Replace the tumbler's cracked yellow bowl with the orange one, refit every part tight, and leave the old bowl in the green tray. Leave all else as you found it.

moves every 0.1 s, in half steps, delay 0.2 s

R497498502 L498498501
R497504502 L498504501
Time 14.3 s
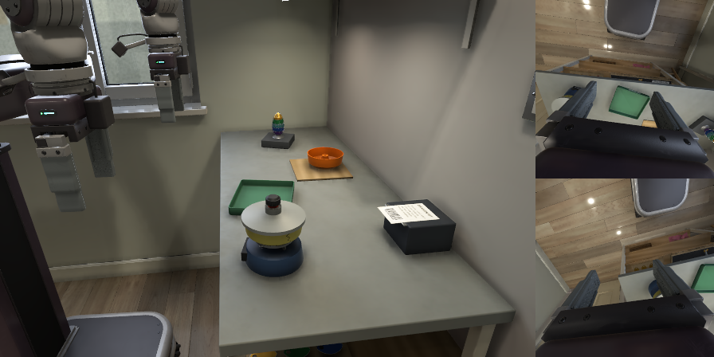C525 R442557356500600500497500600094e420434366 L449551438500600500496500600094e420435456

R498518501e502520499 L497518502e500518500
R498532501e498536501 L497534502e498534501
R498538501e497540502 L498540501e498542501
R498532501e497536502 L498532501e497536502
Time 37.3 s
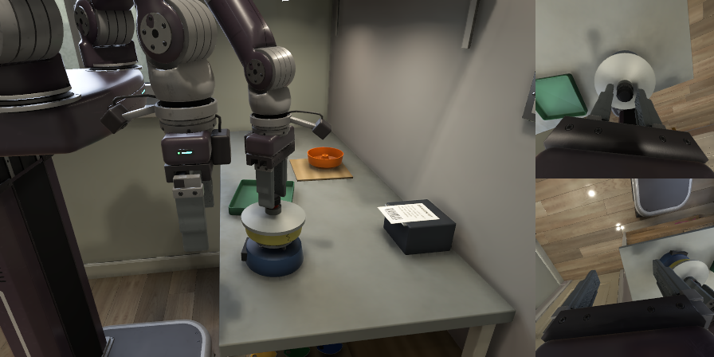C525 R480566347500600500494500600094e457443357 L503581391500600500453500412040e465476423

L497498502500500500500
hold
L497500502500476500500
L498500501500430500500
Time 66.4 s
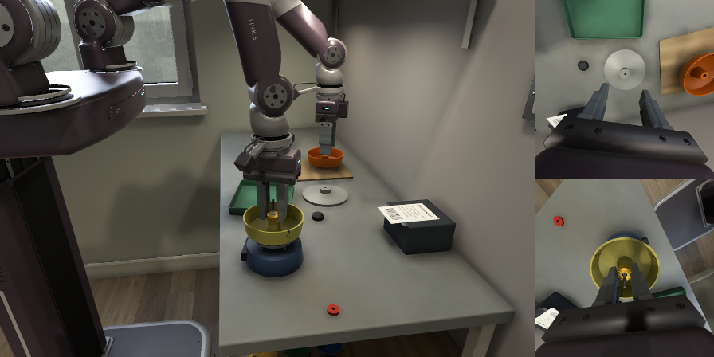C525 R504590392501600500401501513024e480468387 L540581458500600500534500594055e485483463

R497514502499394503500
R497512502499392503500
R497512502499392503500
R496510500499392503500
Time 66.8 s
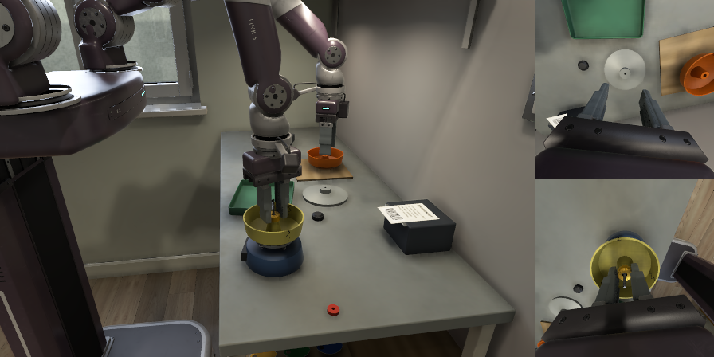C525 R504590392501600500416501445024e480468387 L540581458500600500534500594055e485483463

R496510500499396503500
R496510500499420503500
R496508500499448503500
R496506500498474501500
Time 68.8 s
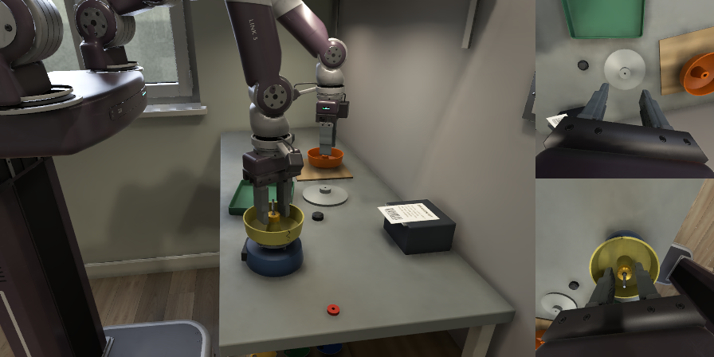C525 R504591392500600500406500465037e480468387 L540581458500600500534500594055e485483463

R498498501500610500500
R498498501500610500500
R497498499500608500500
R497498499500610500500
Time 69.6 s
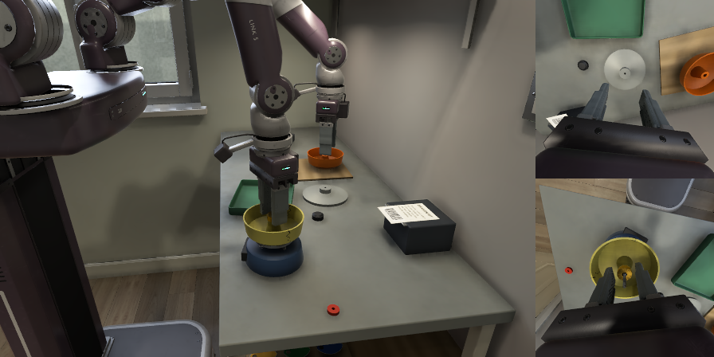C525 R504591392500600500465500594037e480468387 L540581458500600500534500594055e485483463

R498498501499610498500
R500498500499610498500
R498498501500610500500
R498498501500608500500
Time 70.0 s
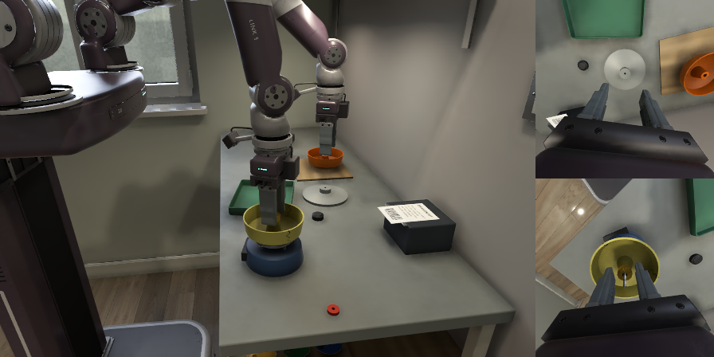C525 R504591392500600500546500589037e480468387 L540581458500600500534500594055e485483463

R497498499500608500500
R497498499500608500500
R500498500499610498500
R500498500499610498500
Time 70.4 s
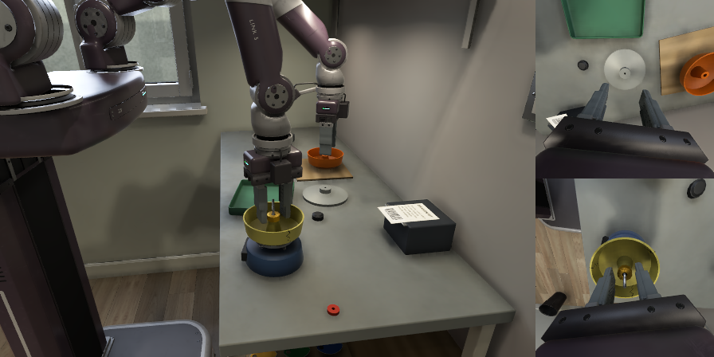C525 R504590392500600500597500526037e479468387 L540581458500600500534500594055e485483463

R497498499500608500500
R497498499500608500500
R498498501499610498500
R498498501499602498500
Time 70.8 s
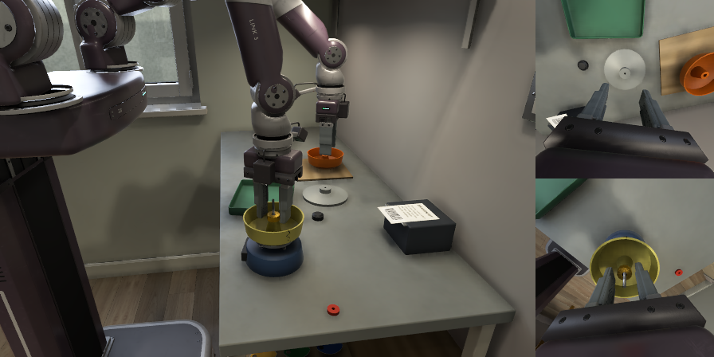C525 R504590392499600500578500437037e479468387 L540581458500600500534500594055e485483463

R497498499500562500500
R497498499500522500500
hold
R498500501500498500463
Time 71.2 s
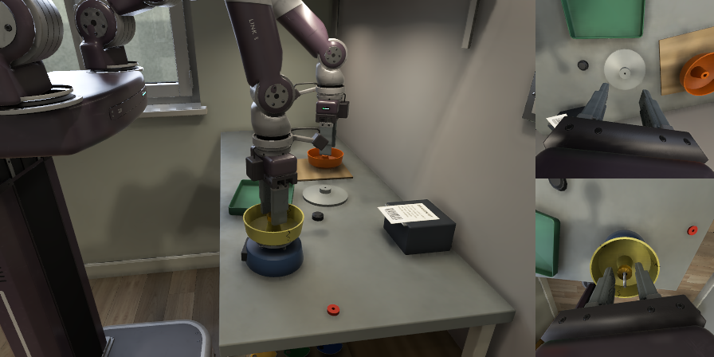C525 R504590392500600500539500408037e479468387 L540581458500600500534500594055e485483463

hold
hold
hold
R500498500500492500500
R500500500500454500500
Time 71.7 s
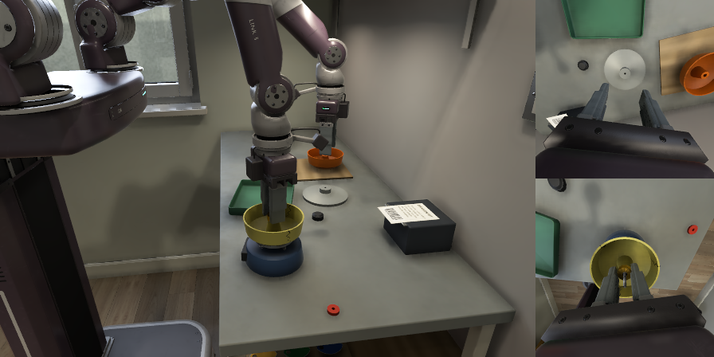C525 R504590392500600500539500408024e479468387 L540581458500600500534500594055e485483463

R500500500500412500500
R500500500500394500500
R500502500500392500500
R500502500500390500500
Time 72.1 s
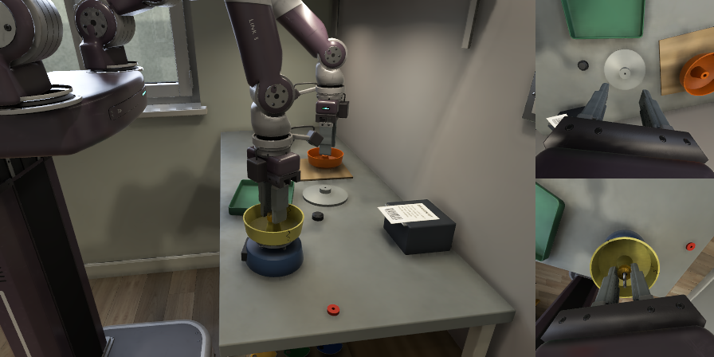C525 R504590392500600500575500434024e479468387 L540581458500600500534500594055e485483463

R498502501501390502500
R498504501501390502500
R498504501501390502500
R498504501501392502500
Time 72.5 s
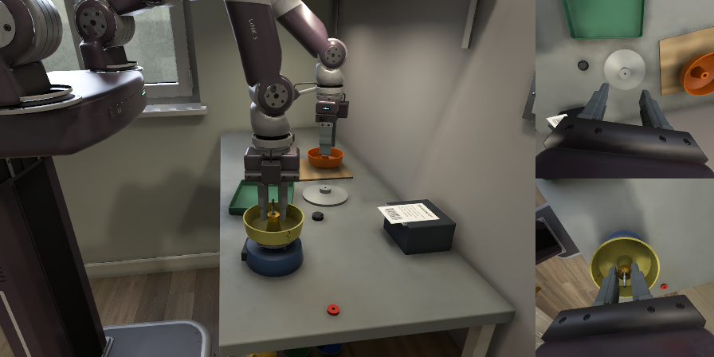C525 R504590392500600499600500501024e479468387 L540581458500600500534500594055e485483463

R498504501501392502500
R500504500499390503500
R500504500499390503500
R500504500499390503500
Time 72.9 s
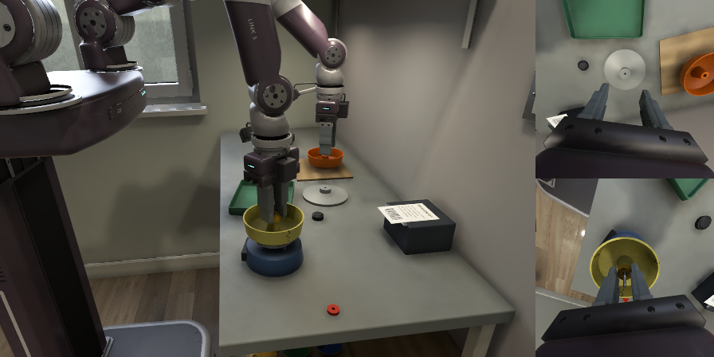C525 R504590392501600500559500581024e479468387 L540581458500600500534500594055e485483463

R500504500500390500500
R500504500500390500500
R500504500500390500500
R500504500500390500500
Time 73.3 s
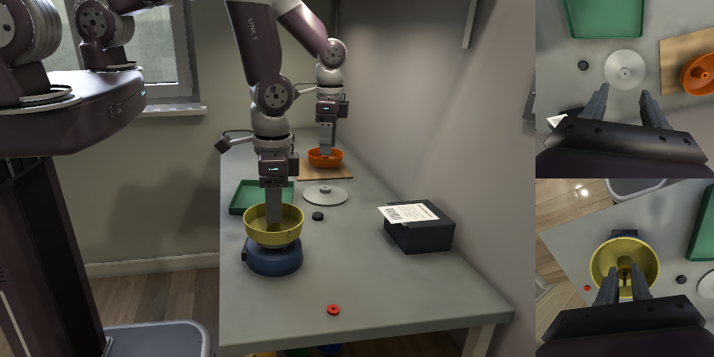C525 R504590392500600500479500598024e479468387 L540581458500600500534500594055e485483463

R500504500500390500500
R500504500500390500500
R500504500500390500500e511502502 Le500504500
R500504500500392500500
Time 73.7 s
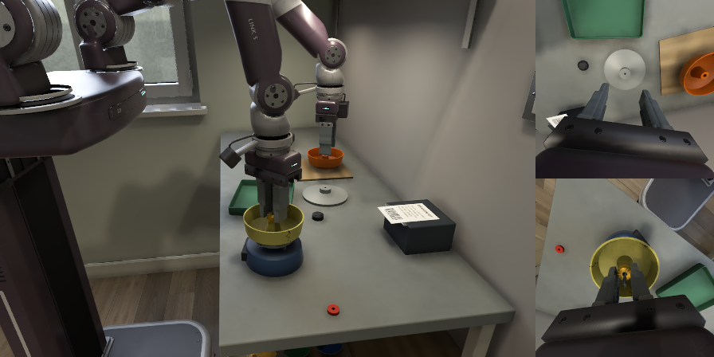C525 R504590392500600500413500550024e479468387 L540581458500600500534500594055e485483463

R500502500500390500500
R500502500500390500500
R500502500499390503500
R500500500498390501500
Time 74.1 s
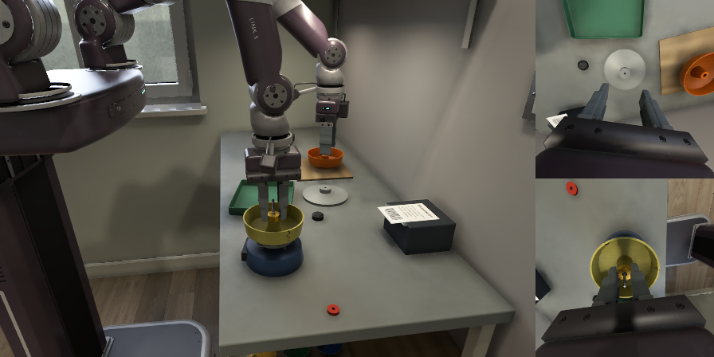C525 R504590392500600500402500480024e480467387 L540581458500600500534500594055e485483463

R498500501500390500500
R500500500498390501500
R500498500498398501500
R500498500498436501500
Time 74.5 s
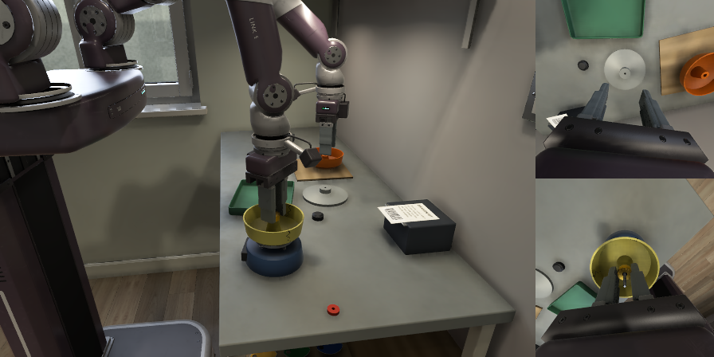C525 R504590392500600500449500414024e480467387 L540581458500600500534500594055e485483463

R500498500498478501500
hold
hold
R500498500500500500513
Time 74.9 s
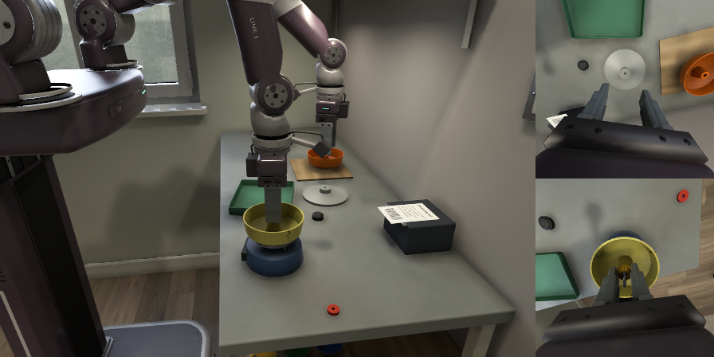C525 R504590392500600500496500400024e481467387 L540581458500600500534500594055e484483463

hold
hold
hold
R497498499498508501500
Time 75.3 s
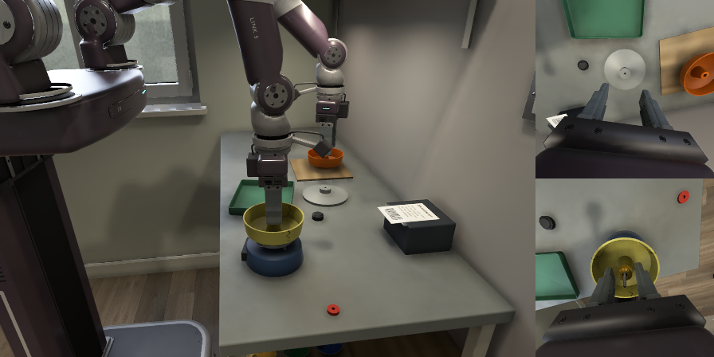C525 R504590392500600500496500400037e481467387 L540581458500600500534500594055e484483463

R497498499500546500500
R498500501499588498500
R497500499499606498500
R497498499500610500500
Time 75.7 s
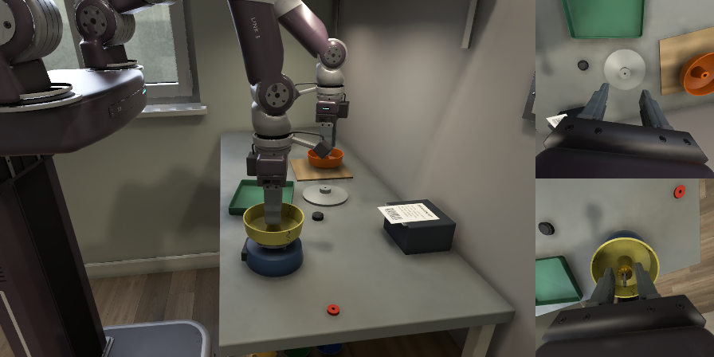C525 R504590392500600500473500404037e481467387 L540581458500600500534500594055e484483463

R497498499500610500500
R498498501500610500500
R498498501500610500500
R497498499500610500500
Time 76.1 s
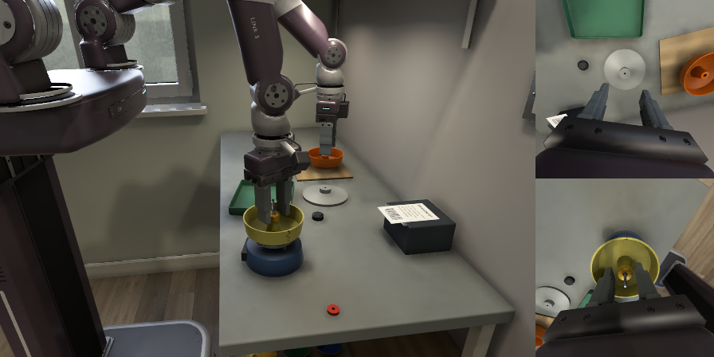C525 R504590392500600500410500456037e480467387 L540581458500600500534500594055e484483463

R497498499500608500500
R498500501500608500500
R498500501498610501500
R497498499498608501500
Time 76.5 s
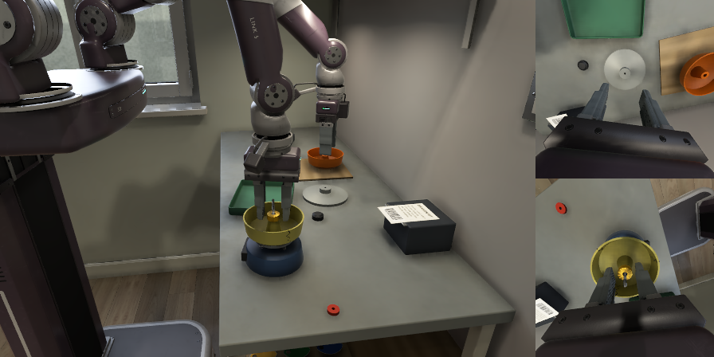C525 R504590392500600500404500527037e480467387 L540581458500600500534500594055e484483463

R497498499499608498500
R498498501499610498500
R498498501500610500500
R500498500500610500500
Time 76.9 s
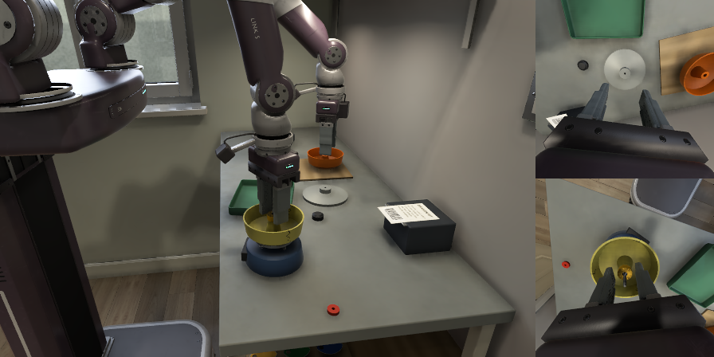C525 R504590392500600500455500589037e480467387 L540581458500600500534500594055e484483463

R500498500499608498500
R497498499499610498500
R497498499500610500500
R500498500500610500500
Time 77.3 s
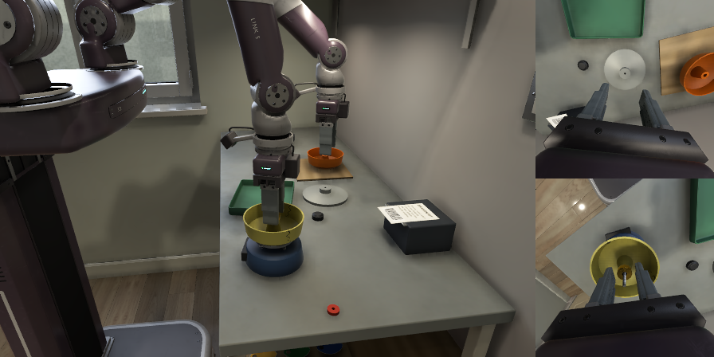C525 R504590392500600499536501593037e480467387 L540581458500600500534500594055e484483463

R498498501499608498500
R497498499499608498500
R497498499499608498500
R498498501500610500500
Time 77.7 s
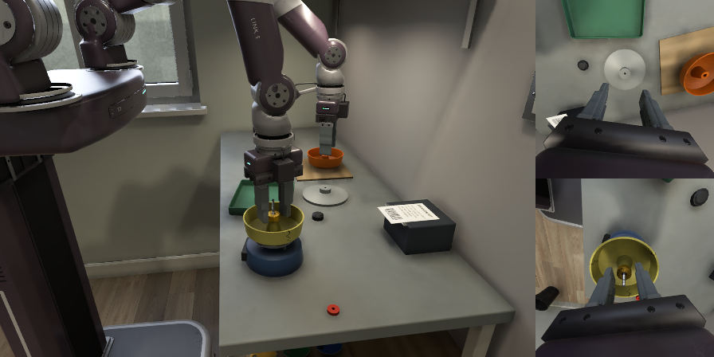C525 R504590392500600499597501526037e480467387 L540581458500600500534500594055e484483463

R498500501502608499500
R497500499499608498500
R497498499499610498500
R498498501499600498500
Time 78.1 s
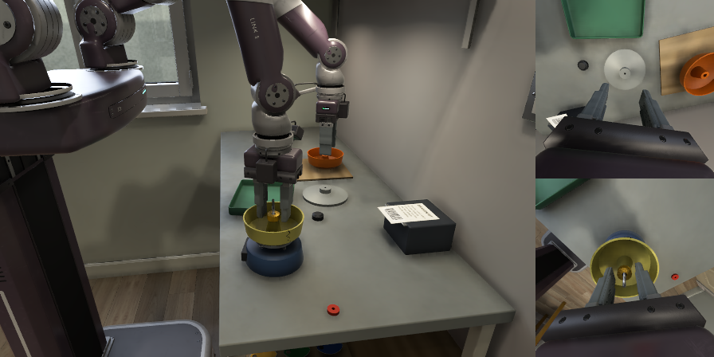C525 R504590392500600500589500455037e480468387 L540581458500600500534500594055e484483463

R498498501500562500500
R498498501500522500500
R499498498
R499498498500500500463
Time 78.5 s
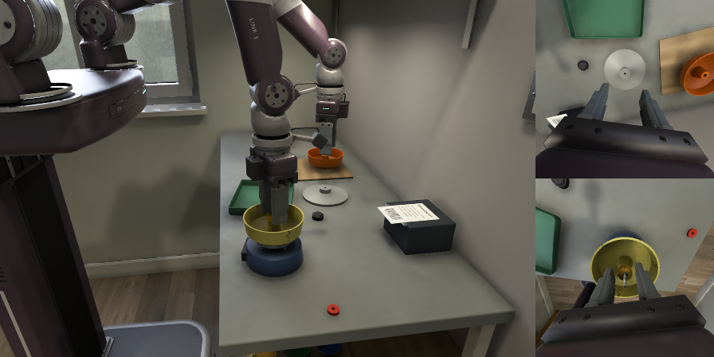C525 R504590392500600500541500409037e480468387 L540581458500600500534500594055e484483463

hold
hold
hold
R498498501500492500500
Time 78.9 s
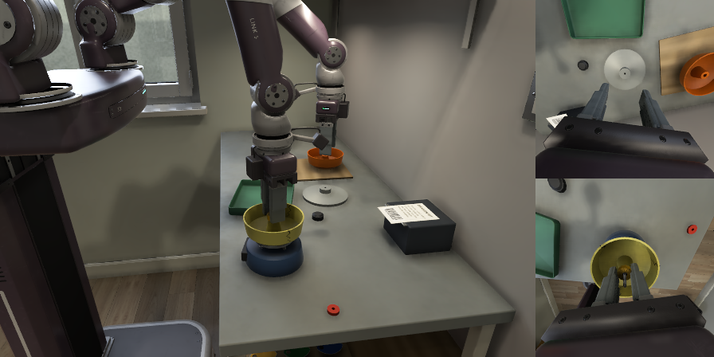C525 R504590392500600500539500408023e480468387 L540581458500600500534500594055e484483463

R498500501500452500500
R498500501500412500500
R498500501500396500500
R497502499500392500500
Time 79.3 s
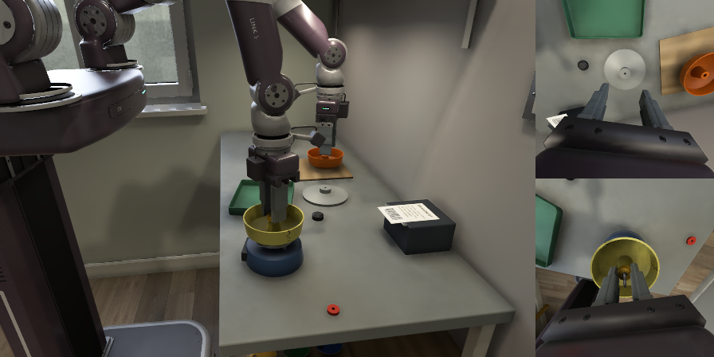C525 R504590392500600500568500427023e480468387 L540581458500600500534500594055e484483463

R497502499501390502500
R497504499501390502500
R500504500501390502500
R500504500501390502500
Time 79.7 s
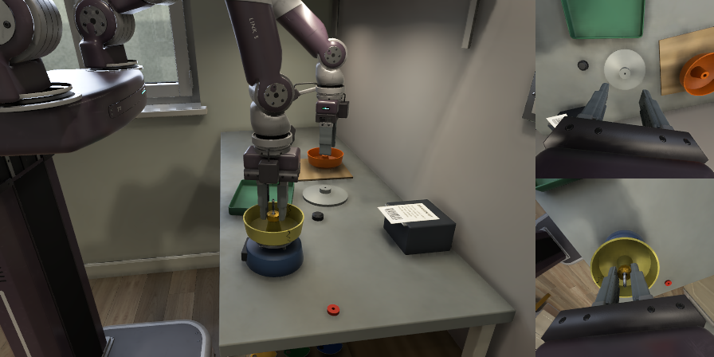C525 R504590392500600500600500501023e480468387 L540581458500600500534500594055e485483463

R500504500501390502500
R500504500499392503500
R500504500499392503500
R500504500499392503500
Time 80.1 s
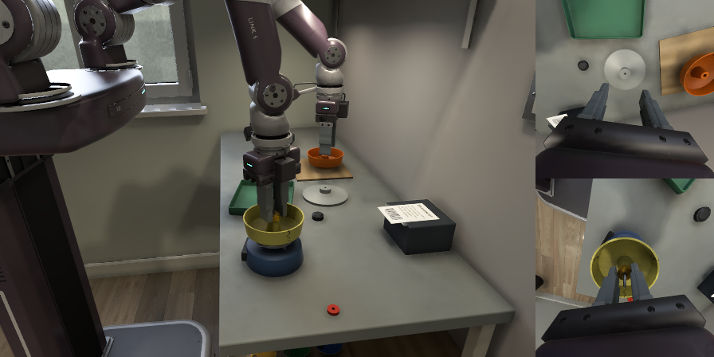C525 R504590392500600500573500568023e480468387 L540581458500600500534500594055e485483463

R500504500500392500500
R500504500500390500500
R500504500500392500500
R500504500500390500500
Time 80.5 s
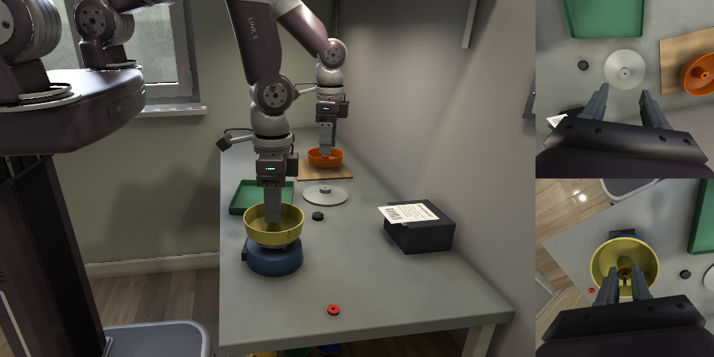C525 R504590392500600500500500600023e480468387 L540581458500600500534500594055e485483463

R500504500500392500500
R500504500500390500500
R498504501500390500500
R498504501500390500500
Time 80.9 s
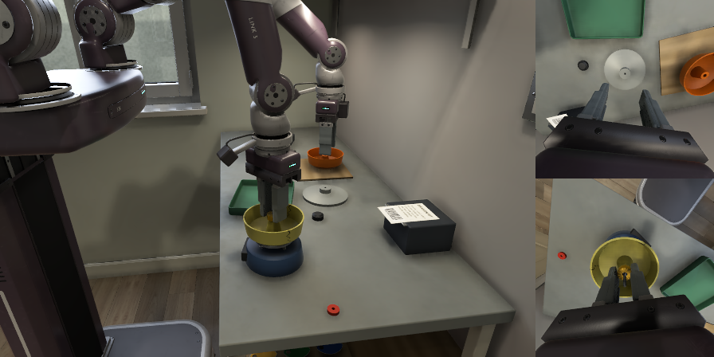C525 R504590392500600500419500559023e480467387 L540581458500600500534500594055e485483463

R498504501500392500500
R498504501500392500500
R498502501500390500500
R498502501500390500500
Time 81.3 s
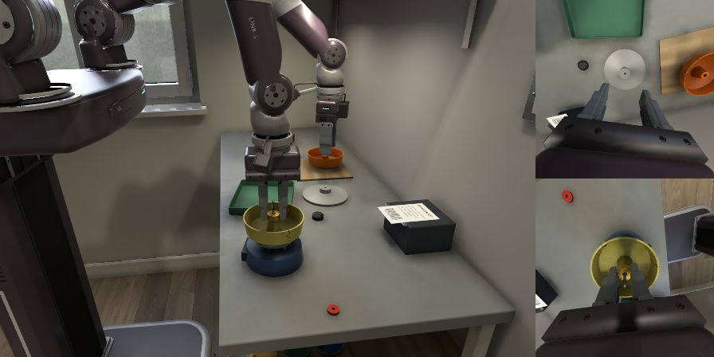C525 R504590392500600500402500480023e480467387 L540581458500600500534500594055e485483463

R498500501498390501500
R498500501498392501500
R498500501499392503500
R498498501498398501500
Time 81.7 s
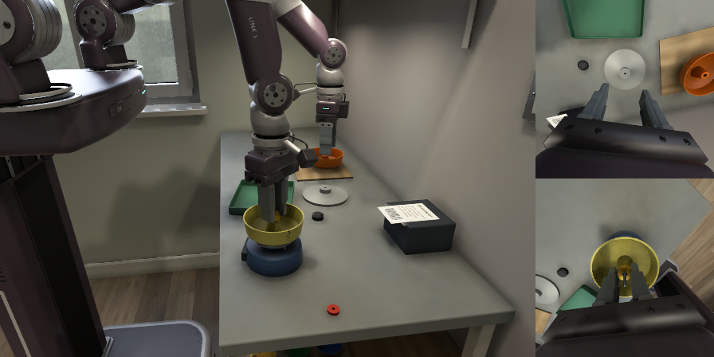C525 R504590392500600500441500419023e480467387 L540581458500600500534500594055e485483463

R498498501498436501500
R498498501500478500500
hold
hold
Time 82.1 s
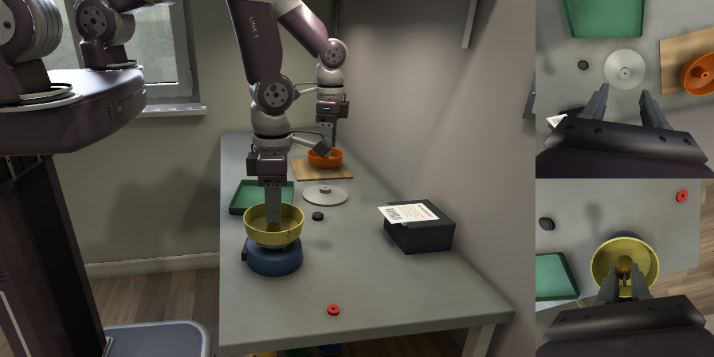C525 R504590392500600500496500400023e480467387 L540581458500600500534500594055e484483463

R498498501500502500513
hold
hold
hold
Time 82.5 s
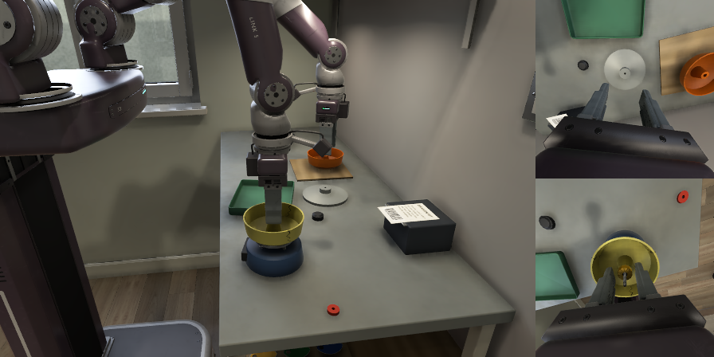C525 R504590392500600500496500400036e480467387 L540581458500600500534500594055e484483463

R497500499500508500500
R497498499500546500500
R499498498500586500500
R500498500500604500500
R498500501497610499500
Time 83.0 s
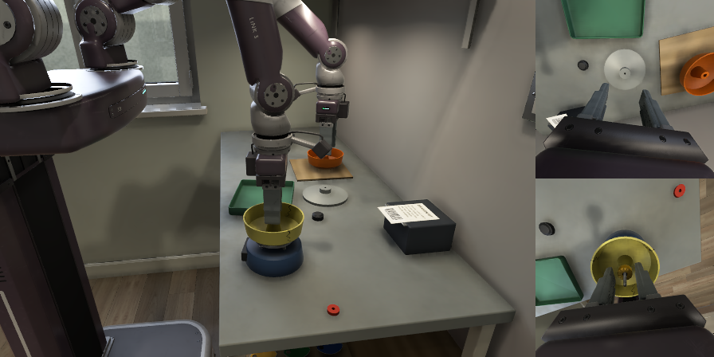C525 R504590392500600500472500404036e480467387 L540581458500600500534500594055e484483463

R498498501497610499500
R497498499500610500500
R497498499500608500500
R497498499500608500500
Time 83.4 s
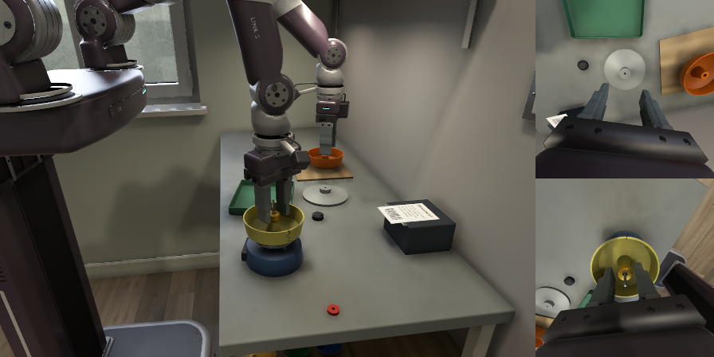C525 R504590392500600499410500456036e480467387 L540581458500600500534500594055e484483463

R498498501499608498500
R498500501499608498500
R497500499500610500500
R497498499500610500500
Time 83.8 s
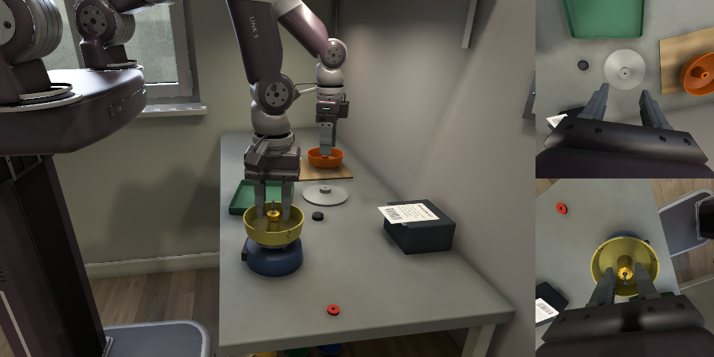C525 R504590392500600500404500527036e480467387 L540581458500600500534500594055e484483463

R498498501500610500500
R498498501500610500500
R497498499500608500500
R499498498499608498500
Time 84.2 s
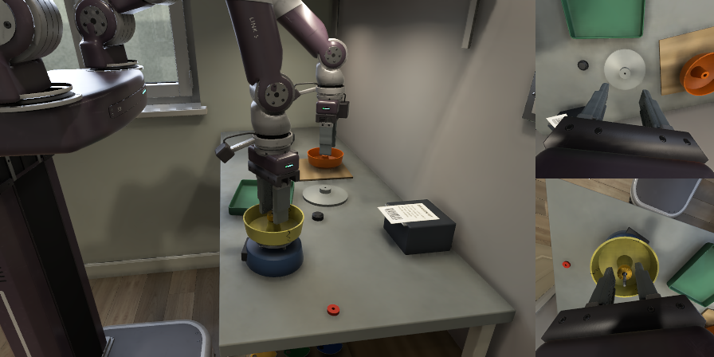C525 R504590392500600500456500590036e480467387 L540581458500600500534500594055e484483463

R499498498499610498500
R498498501500608500500
R498498501500608500500
R497500499500610500500
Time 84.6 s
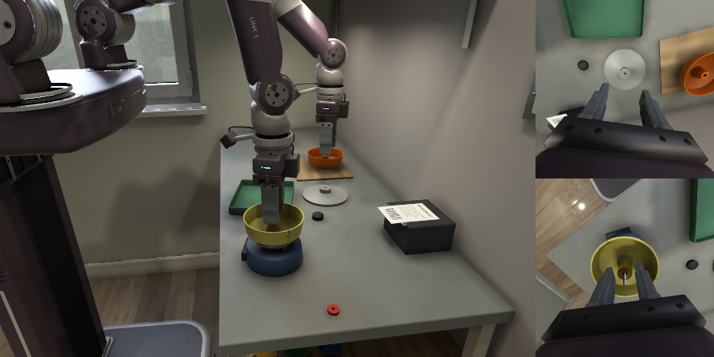C525 R504590392500600499537501593036e479467387 L540581458500600500534500594055e484483463

R497500499499610498500
R498498501499610498500
R498498501500608500500
R498498501500610500500
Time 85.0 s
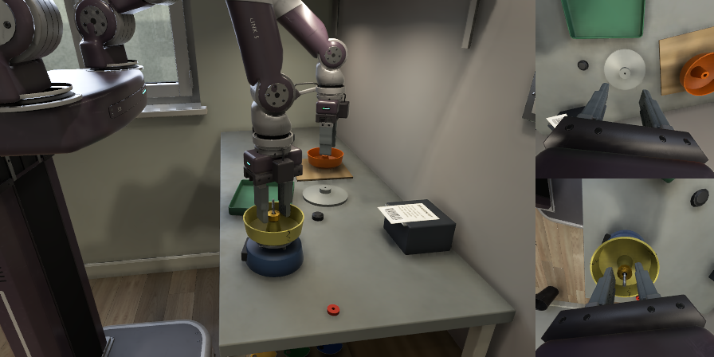C525 R504590392500600499597500526036e479468387 L540581458500600500534500594055e484483463

R497498499499610498500
R497498499499610498500
R498498501499610498500
R500498500499600498500
